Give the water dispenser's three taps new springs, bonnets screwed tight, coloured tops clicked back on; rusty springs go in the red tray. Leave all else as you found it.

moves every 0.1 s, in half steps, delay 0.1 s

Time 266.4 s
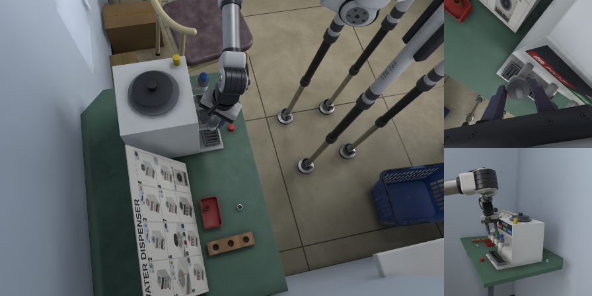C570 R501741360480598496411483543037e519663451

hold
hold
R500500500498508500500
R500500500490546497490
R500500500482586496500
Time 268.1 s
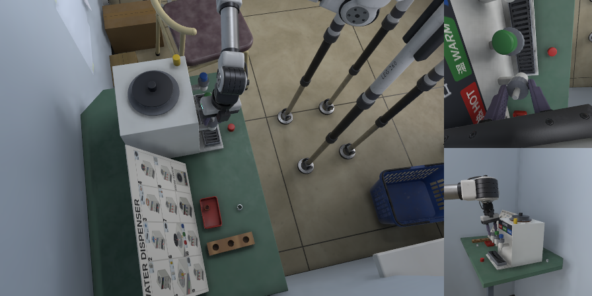C570 R501741360481598497596520519036e518671452

R498502498476612499500
R498502498476612499500e499526506
R498502498476612497500
R498502498476612497500
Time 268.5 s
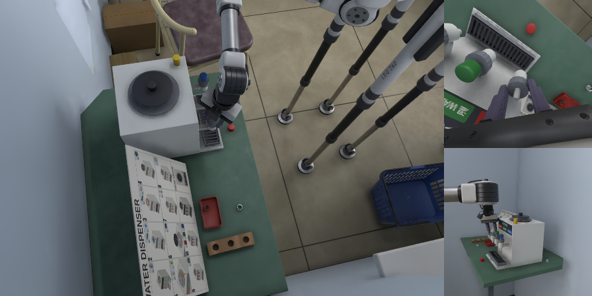C570 R502741360480598496579514440036e518675453

R498504498476612497500
R498504498476610497500
R498506498474610495500
R498506498474612495500
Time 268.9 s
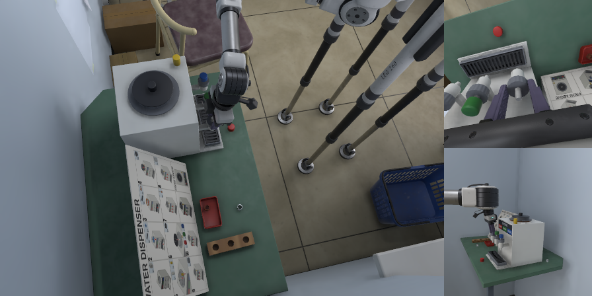C570 R501741360479598497500497400035e518680453

R498506498474612495500
R498504498476604497511
R498502498482566500500
R498502498490526501500
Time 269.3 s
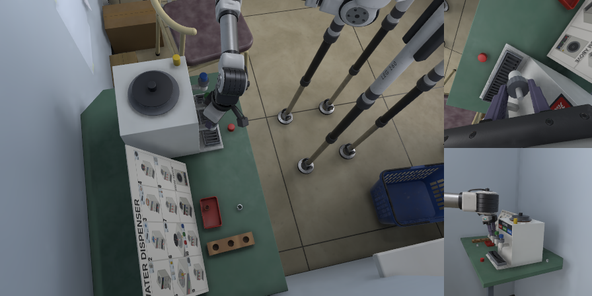C570 R501741360480598497437485424036e518684453

hold
R500502500
hold
hold
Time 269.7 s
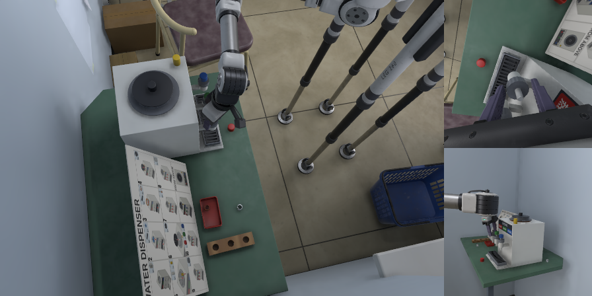C570 R501741360480598496435483426046e518685453

hold
R500500500510454501500e500494502
R500500500520408504500
R500500500524390505500
R500500500524390505500
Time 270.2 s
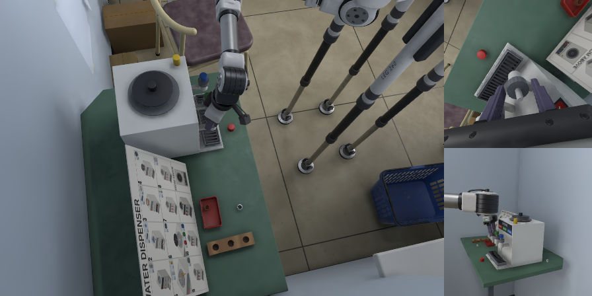C570 R501741360480598496462488408046e518683454

R500500500522388504500
R500500500522388504500
R500500500524388505500
R500500500524388505500e500486498
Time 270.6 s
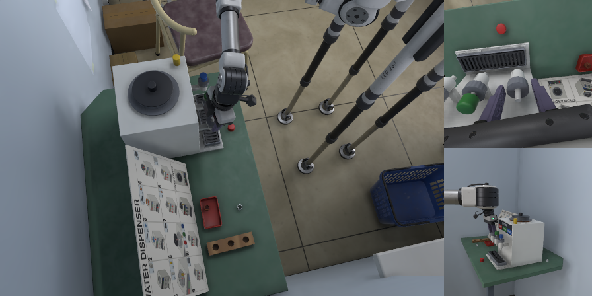C570 R501741360479598495541505409046e518678453

R500500500524390503500
R500500500522390503500
R500498500522388504500
R500500500524388505500
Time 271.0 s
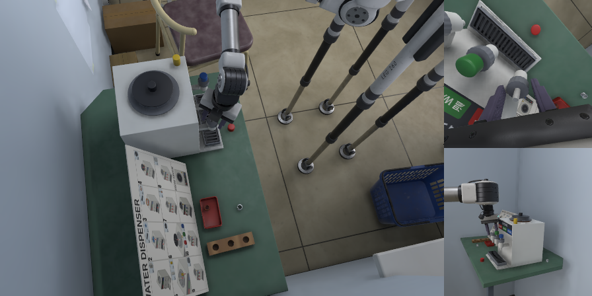C570 R501741360480598496596519479046e518673453

R500500500524388505500
R500500500524388505500
R500500500522390503500
R500500500524390503500e500492496
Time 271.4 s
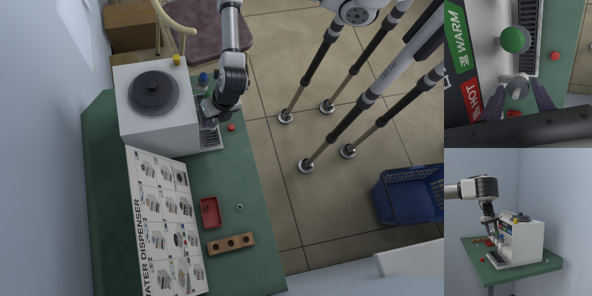C570 R501741360479598496584520550046e518670452

R500500500524388505500
R500500500522388504500
R500500500522388504500
R500500500524390505500
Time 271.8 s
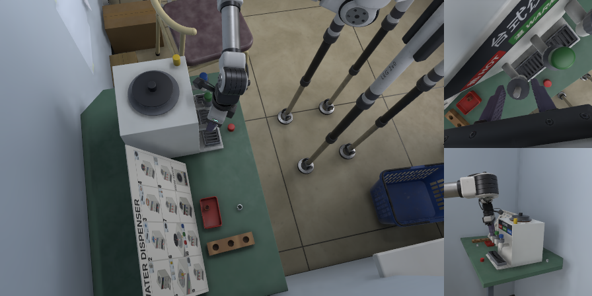C570 R501741360480598495520509598046e519667452

R500500500524390505500
R500500500524388503500
R500500500524388503500
R500500500522396504500
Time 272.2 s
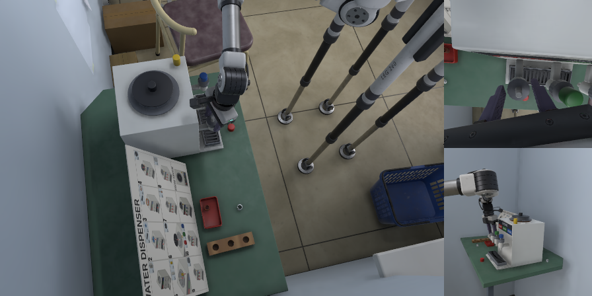C570 R501741360480598496443492581046e519664451

R500500500514434504500
hold
R500500500500496500500
R500500500500500500477
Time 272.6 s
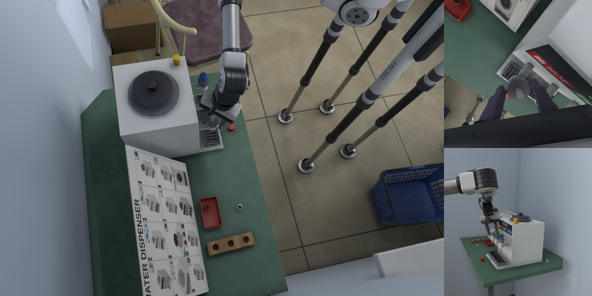C570 R501741360480598496411483543046e519663451

hold
hold
hold
hold
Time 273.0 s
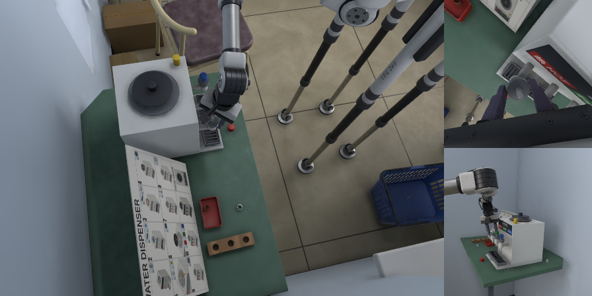C570 R501741360480598496411483543037e519663451

hold
R500500500498508500500
R500500500490546497500e498514502
R500500500482586496500
